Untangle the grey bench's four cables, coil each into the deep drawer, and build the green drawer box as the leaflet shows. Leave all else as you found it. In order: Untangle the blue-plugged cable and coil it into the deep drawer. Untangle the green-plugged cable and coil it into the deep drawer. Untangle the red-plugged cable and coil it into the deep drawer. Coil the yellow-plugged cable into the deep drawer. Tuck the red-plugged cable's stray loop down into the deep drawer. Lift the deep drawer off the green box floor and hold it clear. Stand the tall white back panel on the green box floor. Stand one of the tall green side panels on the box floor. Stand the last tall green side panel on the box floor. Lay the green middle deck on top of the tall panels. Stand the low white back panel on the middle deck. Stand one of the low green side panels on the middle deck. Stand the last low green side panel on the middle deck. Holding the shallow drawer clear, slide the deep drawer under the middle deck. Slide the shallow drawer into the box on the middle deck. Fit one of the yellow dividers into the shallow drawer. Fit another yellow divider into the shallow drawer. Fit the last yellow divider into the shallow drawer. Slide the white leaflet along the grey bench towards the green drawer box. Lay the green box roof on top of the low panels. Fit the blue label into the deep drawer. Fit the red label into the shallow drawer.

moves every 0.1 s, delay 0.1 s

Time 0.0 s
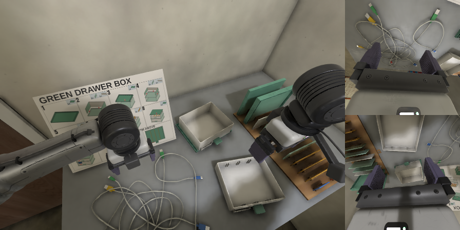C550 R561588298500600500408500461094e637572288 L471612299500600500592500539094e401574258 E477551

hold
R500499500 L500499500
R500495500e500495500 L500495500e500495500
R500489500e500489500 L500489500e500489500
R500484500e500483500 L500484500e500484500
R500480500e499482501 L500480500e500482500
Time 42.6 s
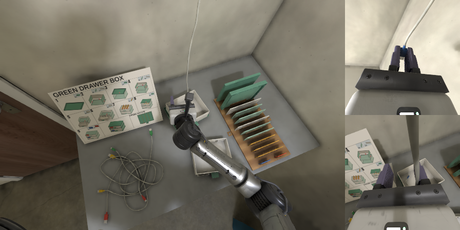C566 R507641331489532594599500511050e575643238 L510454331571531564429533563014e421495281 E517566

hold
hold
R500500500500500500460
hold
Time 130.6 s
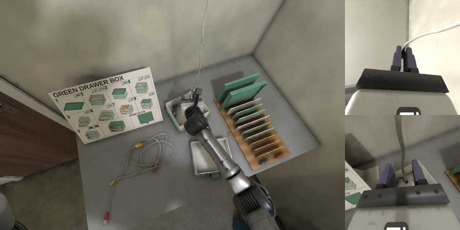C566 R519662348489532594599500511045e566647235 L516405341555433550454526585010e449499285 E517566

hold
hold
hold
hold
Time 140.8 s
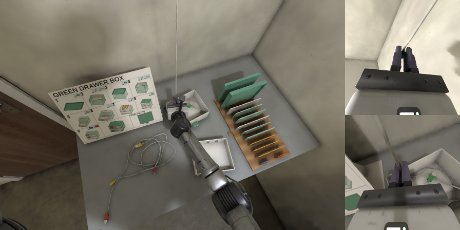C566 R504677350489531594599500511003e549649237 L504450348573522565432534565010e425501288 E517566

R500500500
hold
hold
hold
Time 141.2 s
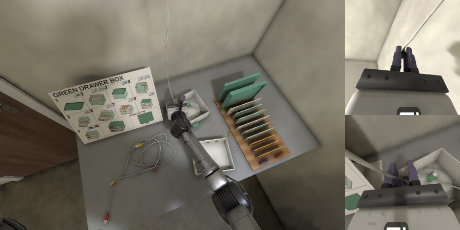C566 R504677350489532594599500511025e549648237 L504450348572522565432534565010e425500288 E517566

R500496497500500500540
R499488490500500500540
R498477488500500500540
R499467492500500500540e513500498
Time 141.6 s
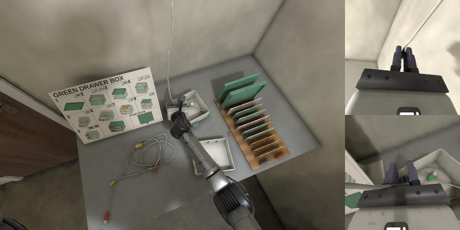C566 R504675348489532594599500511025e551649236 L504450348572522565432534565010e425500288 E517566

R499460501500500500540e511496506
R499460509500500500540e508491515
R498466514e504488518
R498476517500500500492e499488518
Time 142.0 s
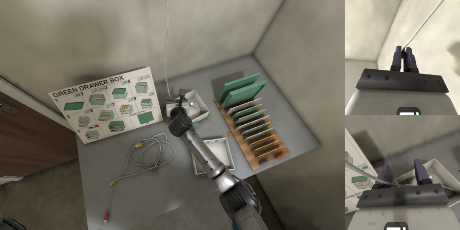C566 R503659348489532594599500511058e556647238 L504450348572522565432534565010e425501288 E517566

R498487514
R499495507
hold
R500500500
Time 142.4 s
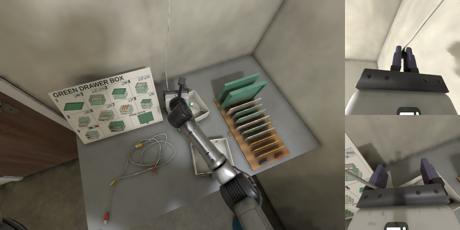C566 R502652353489532594599500511075e555644244 L504450348572522565432534565010e425500288 E517566

R500500500500500500460
R500500500500500500460
R500500500500500500460
R500500500500500500461
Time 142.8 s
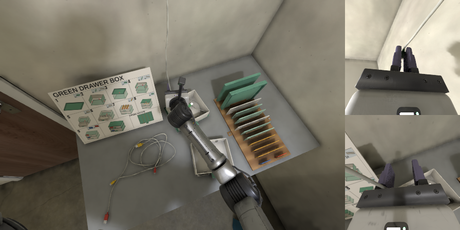C566 R502652353489532594599500511039e555644244 L504450348572522565432534565010e425500288 E517566

hold
hold
hold
hold
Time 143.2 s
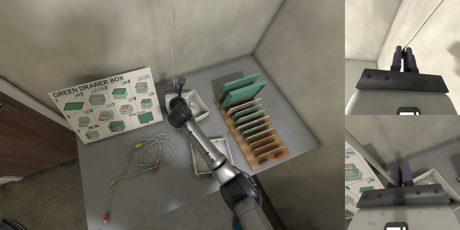C566 R502652353489532594599500511003e555644244 L504450348572522565432534565010e425500288 E517566

hold
hold
hold
hold
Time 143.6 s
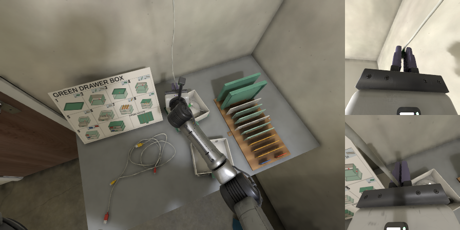C566 R502652353489532594599500511002e555644244 L504450348572522565431534565010e425500288 E517566

R496513503 L496512503497500504500e495500500
R492526506 L493526505493500508500e491503502
R490532506 L492532504492500509500e491506504
R494532502 L495531501492500509500e493506504
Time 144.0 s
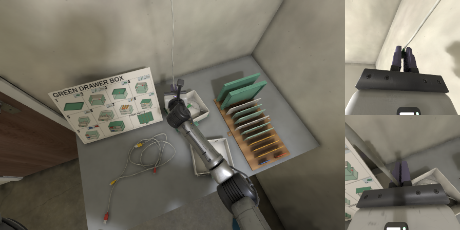C566 R501658355489532594599500511002e552644244 L502455349571529564430533563010e423501288 E517566

R505527489 L505526489491500509500
R515521476 L515522476491500510500
R521519472 L520519472492500510500
R519516476 L519516474492500509500
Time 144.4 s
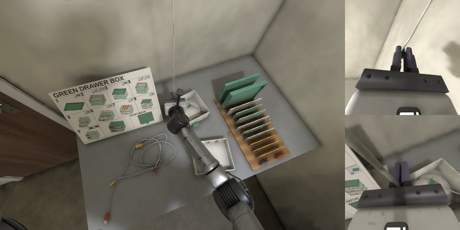C566 R502669350489532594599500511002e551648238 L504467344566546559425530559010e422502288 E517566

R515515481 L516515479491500509500
R512516485501500500523 L513516483492500509500
R508511491 L507510490495500505500
Le501497497
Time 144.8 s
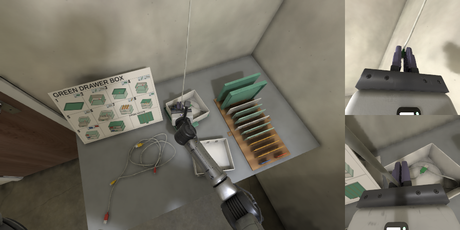C566 R509676341489532594599500511002e557652229 L512474335558562553421527555010e428499287 E517566

L500499500
hold
hold
hold
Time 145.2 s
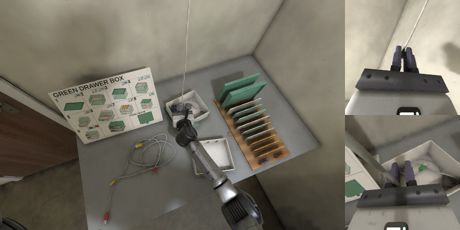C566 R510677341489531594599500511020e557653228 L512475334557563552421527555010e428499286 E517566

hold
R500499497500500500540
R499498484500500500540
R499495468499500500540
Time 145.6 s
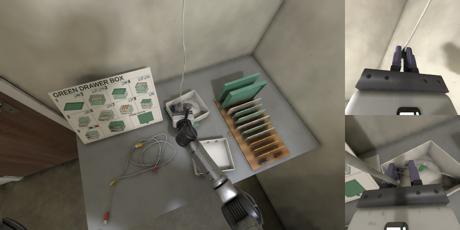C566 R510677340489531594599500511034e558653228 L512475334557563552421527555010e428499286 E517566

R498488459499500500540
R498478461500500500533e514508470
R499463476
R499452493500500500480
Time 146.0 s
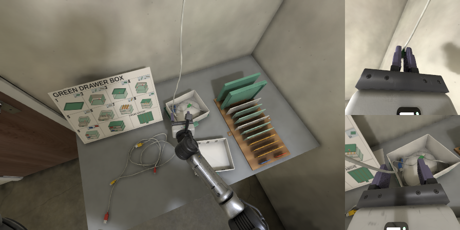C566 R509671325489532594599500511070e564656216 L512475334558563552421527555010e428499286 E517566

R499448510
R498452519
R497465525
R497479526
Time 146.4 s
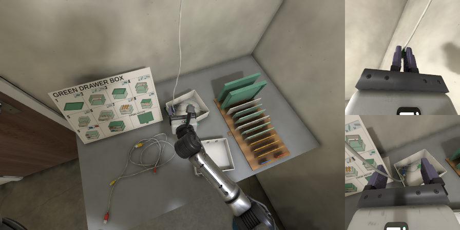C566 R509651326489532594599500511075e568653224 L512475334557563552421527555010e428499286 E517566

R498490517
hold
hold
R499500500501500500460
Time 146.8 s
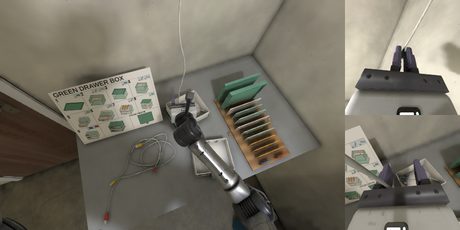C566 R508645334489532594599500511050e566650231 L512475334557563552421527555010e428499286 E517566

R499500500501500500460
R500500500500500500460
hold
R500500500500500500460
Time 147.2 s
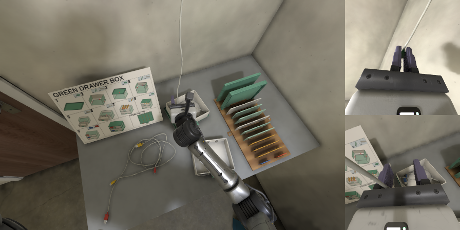C566 R508645334489532594599500511045e566650231 L512475334557563552421527555010e428499286 E517566

R500500500500500500464
hold
hold
hold
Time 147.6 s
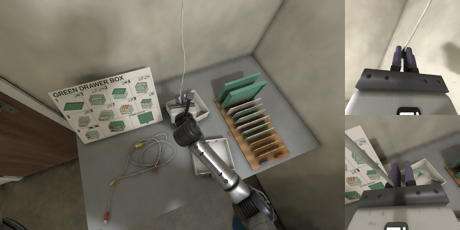C566 R508645334489532594599500511009e566650231 L512475334557563552421527555010e428499286 E517566

hold
hold
hold
R505511501e500503494 L504511500497499501500
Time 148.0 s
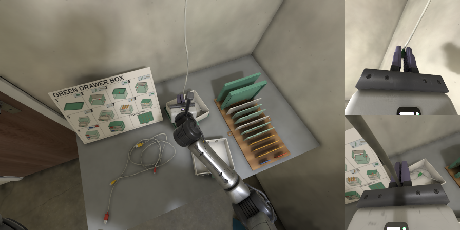C566 R508645334489532594599500511003e566650231 L512475334557563552421527555010e428499286 E517566

R509522501e502505490 L508522500494497502500
R508529498e502506487 L507529497493496502500
R506529497e499506487 L504529495493495502500
R509528501 L506528499493495502500
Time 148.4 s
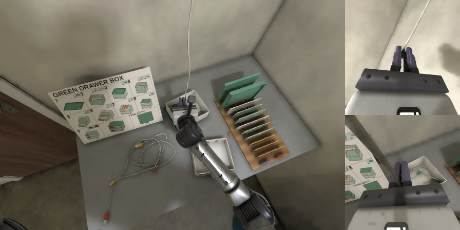C566 R511653334489532594599500511003e567651228 L515483333554568550418529550010e428500288 E517566

R515525507 L512525504493496502500
R524518514 L521519511493496502500
R528512519 L526513517493496502500
R528512520 L526512517494496502500
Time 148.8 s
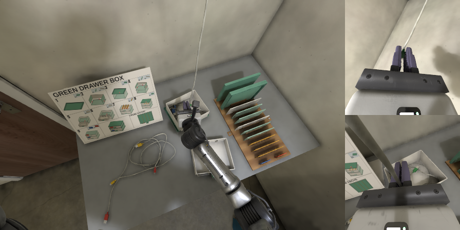C566 R517663336489531594599500511003e569652226 L520494335549574545414531541010e432502291 E517566

R525515518 L522515516494495502500e532504501
R521519515 L519519513493495502500e527505502
R519521513 L518522511493496502500e524508504
R516521510 L515521509494496502500e521510504
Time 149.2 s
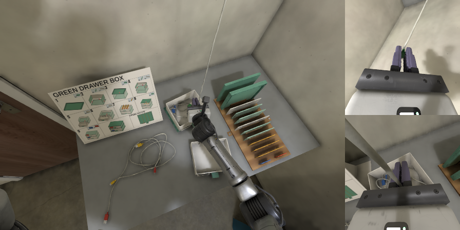C566 R528670345489532594599500511003e572649229 L530500342544581540411532532010e447505292 E517566

R512518507500500500522 L510518505494496502500e515508502
R506510503 L505510502496497501500
R502503501
hold
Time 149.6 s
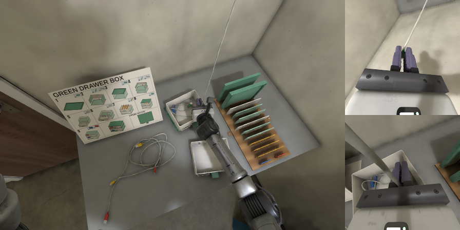C566 R533677348489531594599500511003e571649231 L535508345539585536409532524010e454508293 E517566

hold
R500501500500500500500
hold
hold
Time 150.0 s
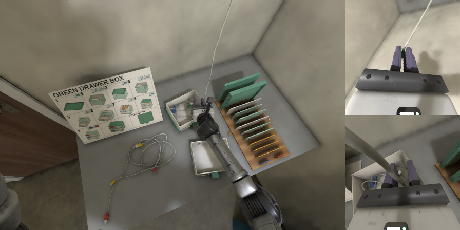C566 R533677348489532594599500511025e571649231 L535508345539585536408532524010e454508293 E517566

R501500497500500500540
R503498484501500500540
R504493470501500500540
R504481466500500500540
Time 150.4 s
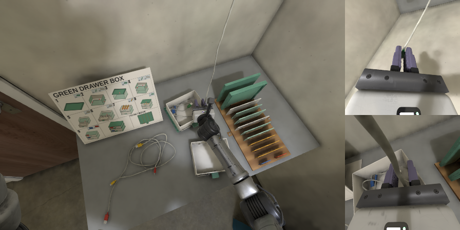C566 R534677345489532594599501511025e573649228 L535508345539585536408532524010e454508293 E517566

R504467472500500500540e526498481
R502456489500500500540e522492497
R499453505500500500505e517487514
R498461519e508486524
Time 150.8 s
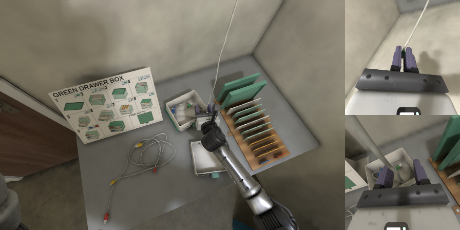C566 R536665334489532594599501511054e583649221 L535508345539585536408533524010e454508293 E517566

R497474523
R497488515
R499496505
hold
